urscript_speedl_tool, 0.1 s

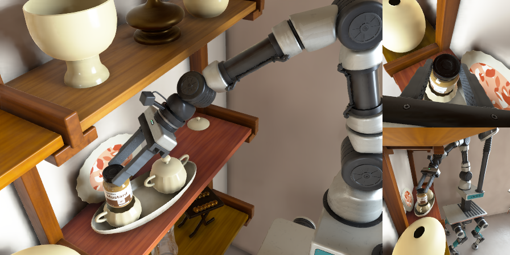R -214 603 682, -73 64 -22, -30 -1 95, 53. Camera 1826, -4 58 81, 100 6 0

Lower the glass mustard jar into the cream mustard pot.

speedl(in_tool([-0.024, -0.002, 0.020, 0.00, 0.00, 0.00]), a=5)
rq_move(160)
